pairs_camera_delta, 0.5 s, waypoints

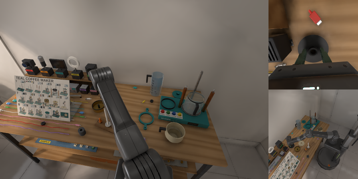R -246 43 1121, 0 76 64, 99 9 -11, 46. Base. Camera 780, 0 -76 -64

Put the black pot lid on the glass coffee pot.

position x=-1 y=+0 z=+0 rotation rx=-0.1 ry=+0.0 rz=+0.0 grip=-45 | base forward=+0 left=+0 turn_left=+0.0
